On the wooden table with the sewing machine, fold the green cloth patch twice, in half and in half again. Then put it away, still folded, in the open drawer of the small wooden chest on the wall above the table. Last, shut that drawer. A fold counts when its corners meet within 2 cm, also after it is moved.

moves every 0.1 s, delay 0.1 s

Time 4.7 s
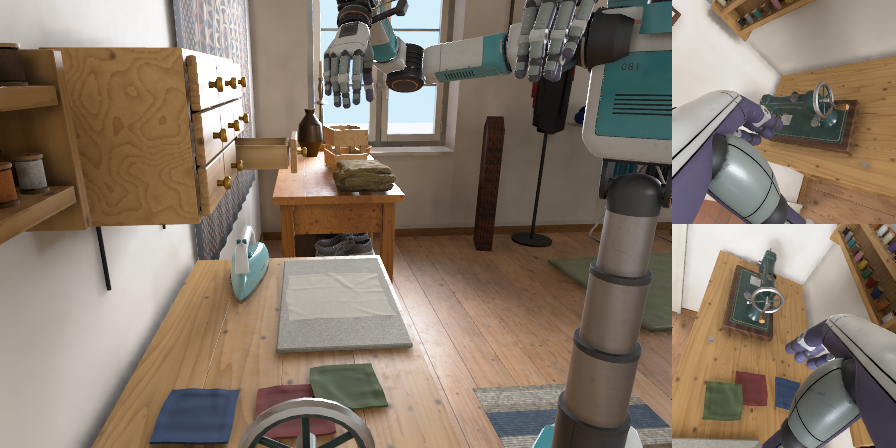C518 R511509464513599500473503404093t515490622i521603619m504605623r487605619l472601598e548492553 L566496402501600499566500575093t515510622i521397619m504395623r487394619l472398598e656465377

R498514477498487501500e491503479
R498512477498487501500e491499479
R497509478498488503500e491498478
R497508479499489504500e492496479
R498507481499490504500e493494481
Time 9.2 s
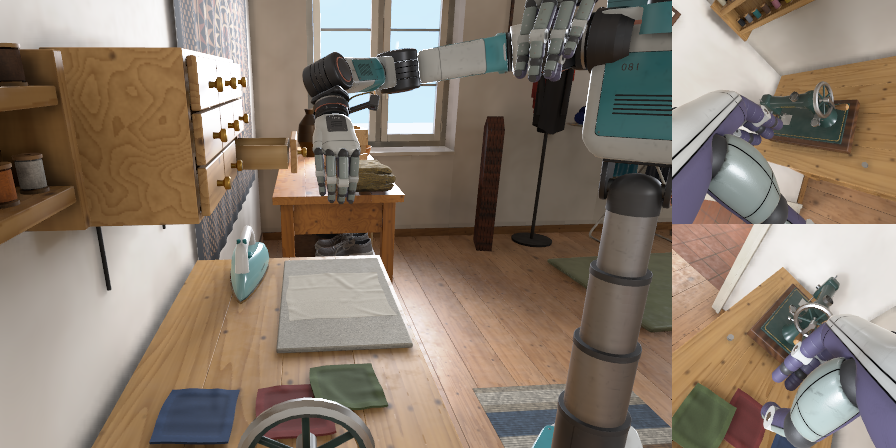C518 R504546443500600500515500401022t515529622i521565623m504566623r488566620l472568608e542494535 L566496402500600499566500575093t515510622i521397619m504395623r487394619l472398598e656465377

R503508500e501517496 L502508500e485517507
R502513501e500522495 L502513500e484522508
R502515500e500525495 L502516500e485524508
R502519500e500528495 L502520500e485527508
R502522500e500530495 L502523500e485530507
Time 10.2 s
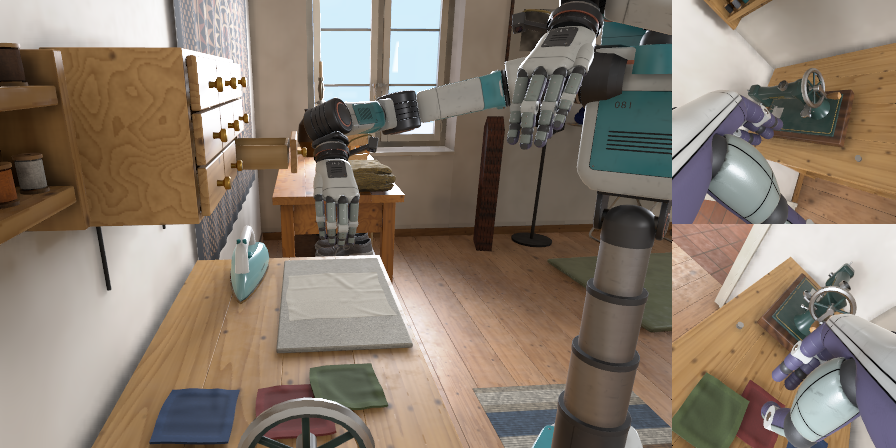C518 R504568443500600500515500401022t515529622i521566623m504566623r488566620l472568608e543521535 L566518402501600500566500575093t515510622i521397619m504395623r487394619l472398598e652496377

R502520500e500525495 L502520500e487523507
R502516500e499522495 L502517500e487520507
R502516500e499522496 L502517500e487519507
R502519500e499525496 L502520500e487523506
R502522500e499527496 L502522500e487526506
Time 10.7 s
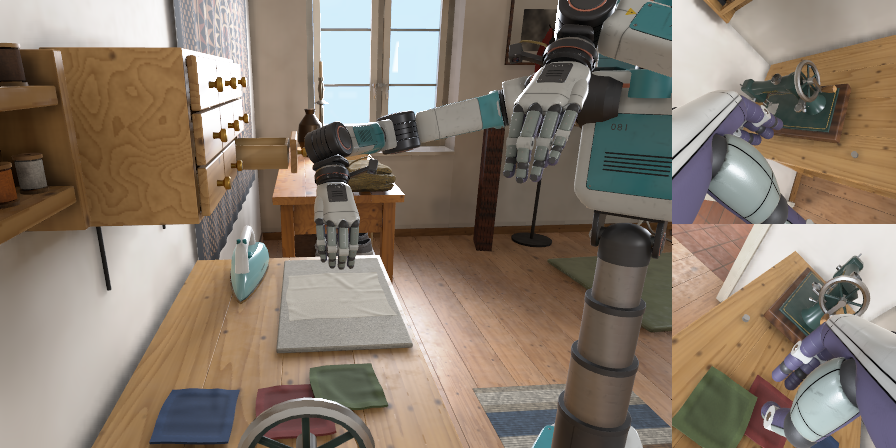C518 R504579443500600500515500401022t515529622i521566623m504566623r488566620l472568608e543533535 L566529402500600500566500575093t515510622i521397619m504395623r487394619l472398598e651509376

R502523500e499528495 L502524500e487526506
R502523500e500528495 L502524500e487526506
R502519500e499525496 L502520500e487522506
R502519500e499524496 L502520500e487522506
R502519500e499524496 L502520500e487523506
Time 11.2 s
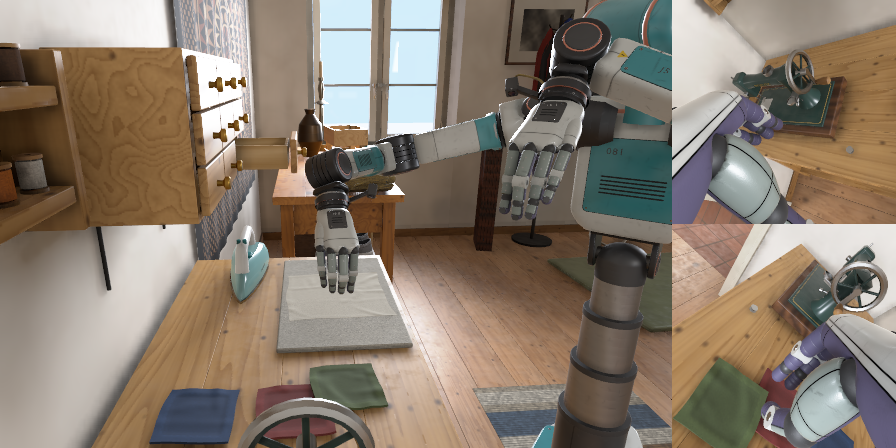C518 R504591443500600500515500401022t515529622i521566623m504566623r488566620l472568608e542546534 L566541402500600499566500575093t515510622i521397619m504395623r487394619l472398598e649523376

R502521500e499525496 L502521500e487524506
R502520500e499525496 L502520500e487523505
R502521501e499525496 L502521500e487523505
R502521501e499525496 L502521500e487524505
R502520500e499525496 L502521500e487524505
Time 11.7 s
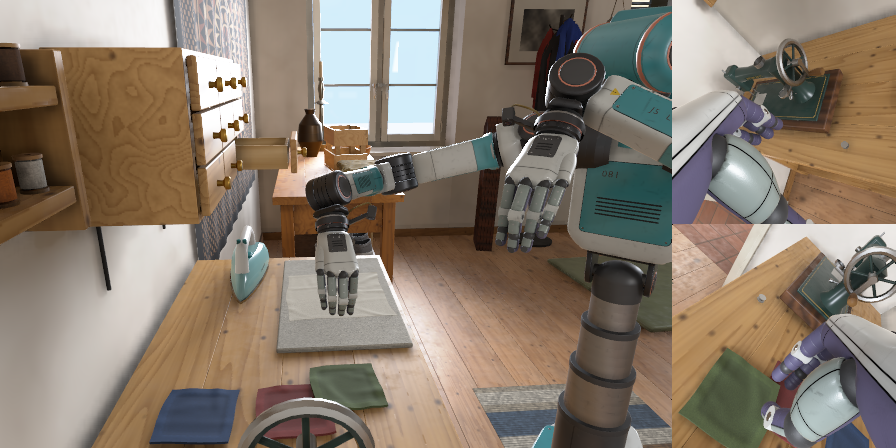C518 R504602443500600500515500401022t515529622i521566623m504566623r488566620l472568608e542559535 L565552402500600500566500575093t515510622i521397619m504395623r487394619l472398598e647538375

R502519500e499524496 L502520500e487523505
R502517500e498523496 L502518501e487521505
R502520500e498524496 L502520501e487523505
R502520500e499525496 L502521500e487524505
R502519500e499524497 L502520500e487523505
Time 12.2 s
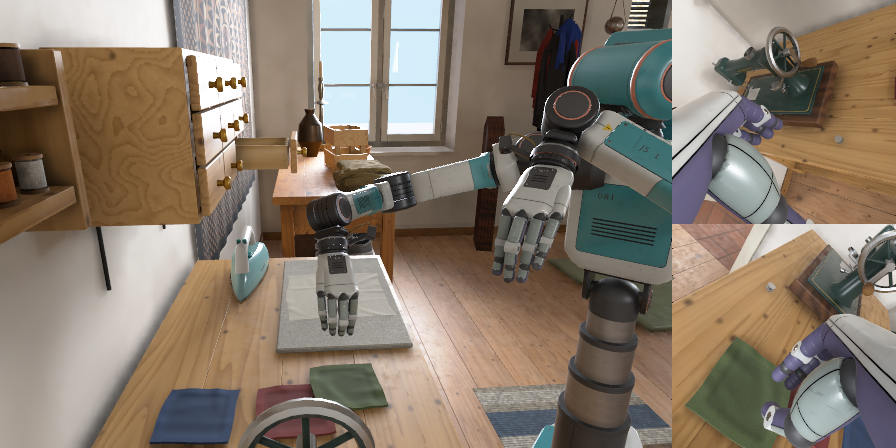C518 R504613443500600500515500401022t515529622i521566623m504566623r488566620l472568608e542571535 L565563402501600500566500575093t515510622i521397619m504395623r487394619l472398598e644551375

R502518500e498524496 L502519500e487522504
R502519500e498526497 L502520500e488520503
R502518500e498526497 L502518500e488516502
R501513500e498523497 L503513501e489512502
R501509501e499518496 L503509501e490507503
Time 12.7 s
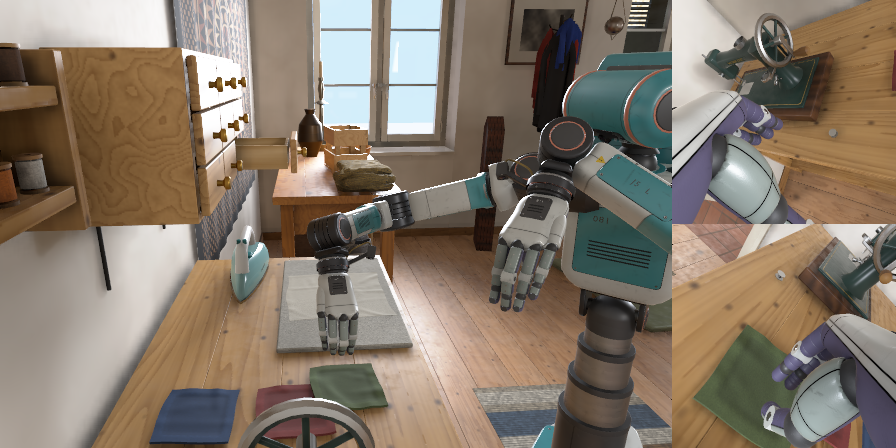C518 R504623443500600500515500401022t515529622i521566623m504566623r488566620l472568608e541583535 L566572402500600500566500575093t515510622i521397619m504395623r487394619l472398598e642562373

R502505501e500512496 L502505500
R502502500e501507497 L502503500
Re500504496
R502501500 L502502500
hold
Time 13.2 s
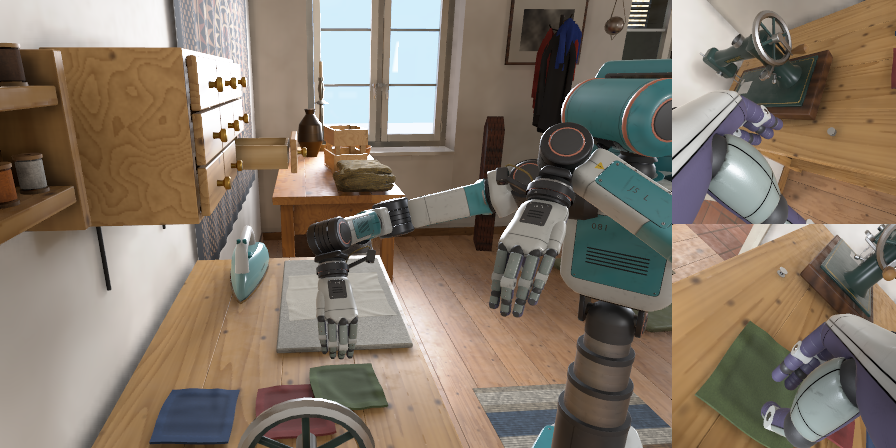C518 R504624443500600500515500401022t515529622i521566623m504566623r488566620l472568608e541585535 L566573402500600499566500575093t515510622i521397619m504395623r487394619l472398598e642563373

hold
R501513502
R499524503
R499524503
R500520502500499501500
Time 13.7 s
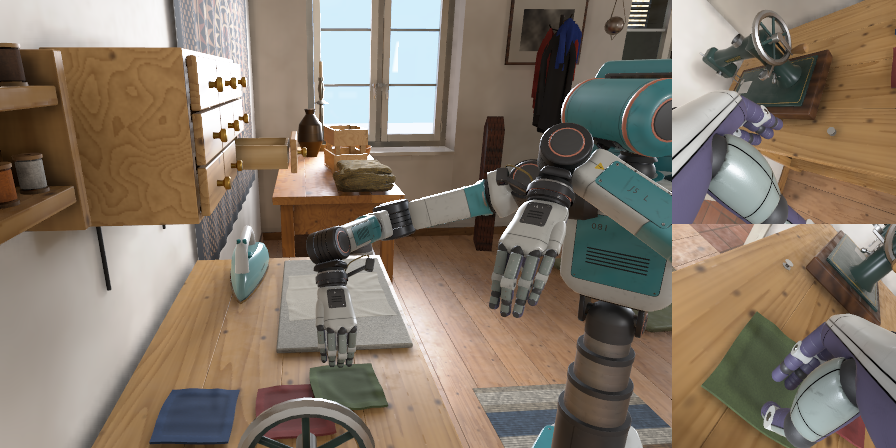C518 R504631444500600500515500401022t515529622i521566623m504566623r488566620l472568608e542588535 L566574402501600499566500575093t515510622i521397619m504395623r487394619l472398598e642564373

R501517500
R502515500500500500500
R502509501
hold
Rt500502500i500499500m500499500r500497500l500497500
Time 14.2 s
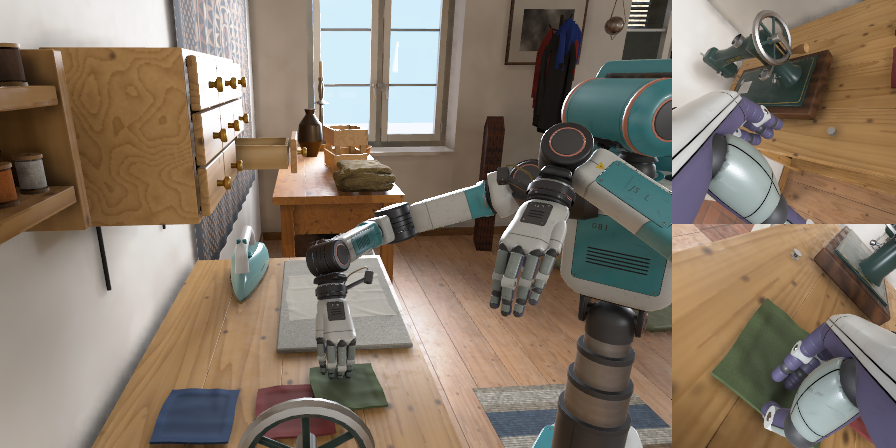C518 R504636444500600499515499401022t515529621i521566623m504566623r488566620l472568608e543589535 L566573402500600499566500575093t515510622i521397619m504395623r487394619l472398598e642564373

Rt501507498i500497499m500498499r500495500l500495500
Rt500506500i500496499
Rt503521495
Rt503521494
Rt503518494
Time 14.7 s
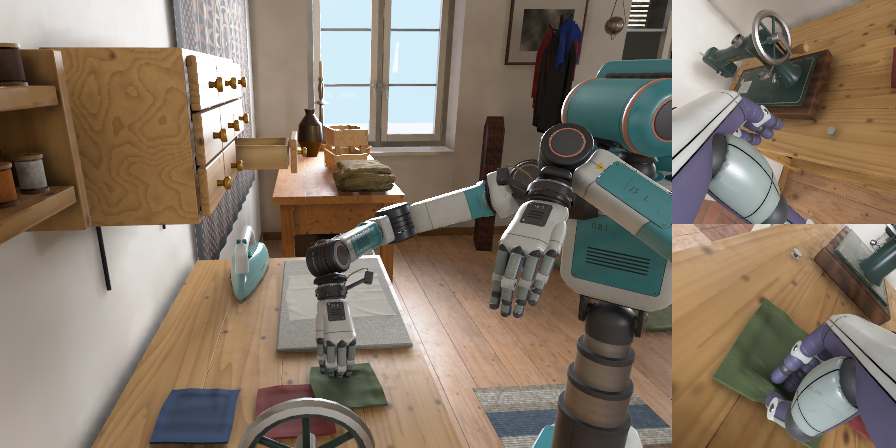C518 R504636444500600499515499401006t517543619i521563622m504565622r488562620l472563608e543589535 L566574402500600499566500575093t515510622i521397619m504395623r487394619l472398598e642564373

hold
hold
hold
hold
hold
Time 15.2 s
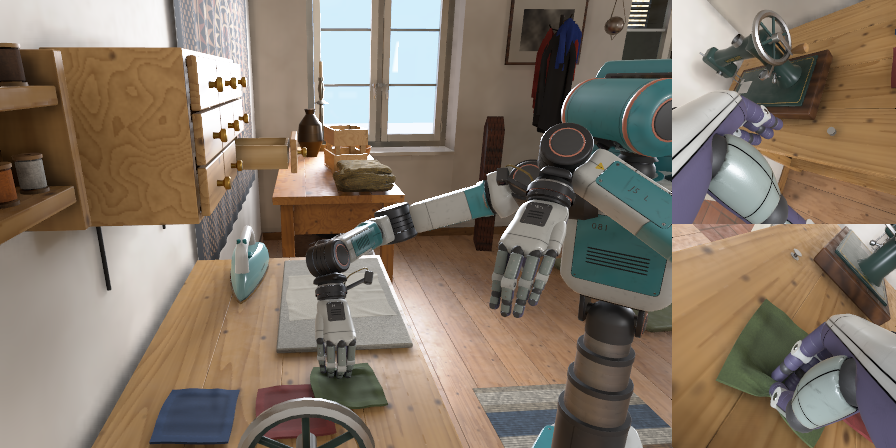C518 R504636444500600499515499401001t517548618i521564622m504565622r488562620l472563608e543589535 L566573402500600499566500575093t515510622i521397619m504395623r487394619l472398598e642564373

hold
R502496499504502501500
R502488496508503501500
R503483491511503501500
R504483488513503501500
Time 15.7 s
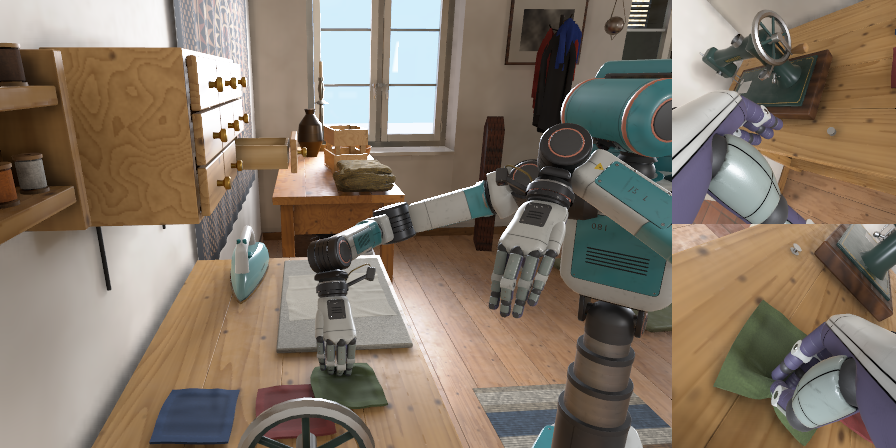C518 R504632442499600509512509401000t517550617i521566623m504565622r488561620l472563608e541588531 L566574402501600499566500575093t515510622i521397619m504395623r487394619l472398598e642564373

R504488485514504502500
R503493483515504502500
R504497482516503502500
R504500482516502501500
R504502481515502501500
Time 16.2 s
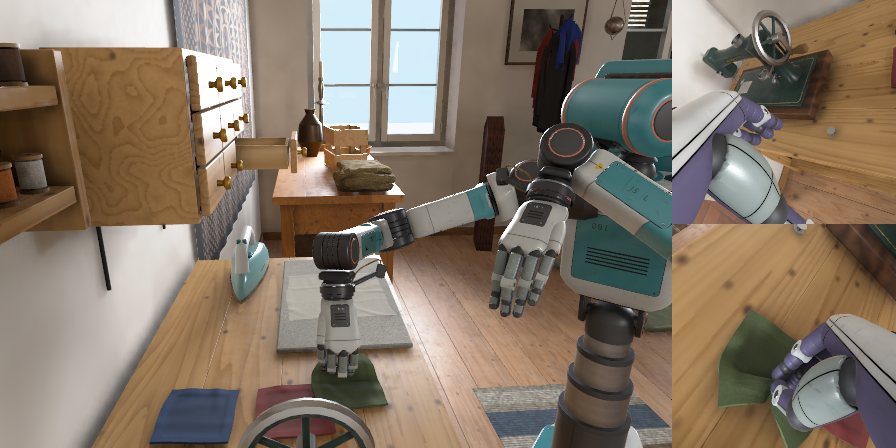C518 R505628434498593538505538408000t517550617i521566623m504565622r488561620l472563608e537587510 L566574402500600499566500575093t515510622i521397619m504395623r487394619l472398598e642564373

R504503480513502501500
R505503480510501501500
R505504481508500501500
R504504482507500501500
R504504483505501501500
